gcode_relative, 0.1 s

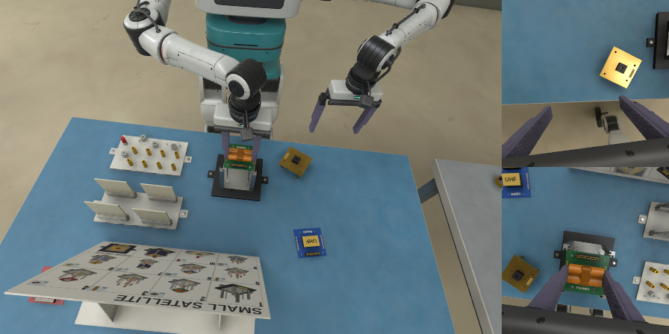R 554 -19 991, 0 0 -100, -10 -99 0, 63. L 449 269 989, 0 0 -100, 0 -100 0, 128. Base. Camera 959 -50 1603, -51 8 -86, 2 100 8

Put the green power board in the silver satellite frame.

T1 G91 G1 X0.1 Y0.0 Z-8.4 A0.0 B0.0 C0.0 S53.2
